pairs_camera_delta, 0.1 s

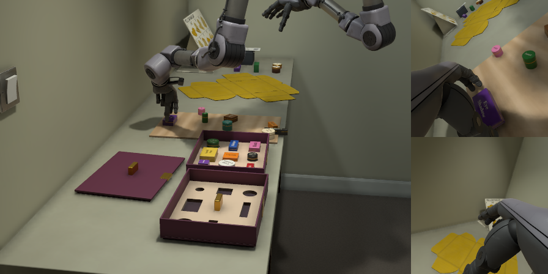R 270 -459 2327, -56 76 34, -43 -61 67, 96, tips 15 -12 123, 26 105 124, 5 106 125, -16 106 122, -40 102 103. L -129 -84 2143, 1 94 33, -18 33 -93, 83, tips 15 2 124, 25 -95 125, 5 -96 125, -11 -40 66, -27 -38 59. Base. Camera 676, 0 -94 -33

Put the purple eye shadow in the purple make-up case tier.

R: position x=+0 y=+0 z=+0 | L: position x=+0 y=+8 z=+3 rotation rx=+0.0 ry=+0.0 rz=+0.0 grip=-12 thumb thumb_x=+0 thumb_y=-8 thumb_z=+0 index index_x=-1 index_y=+8 index_z=+0 middle middle_x=+0 middle_y=+7 middle_z=+0 ring ring_x=+0 ring_y=+0 ring_z=+0 little little_x=+0 little_y=+0 little_z=+0
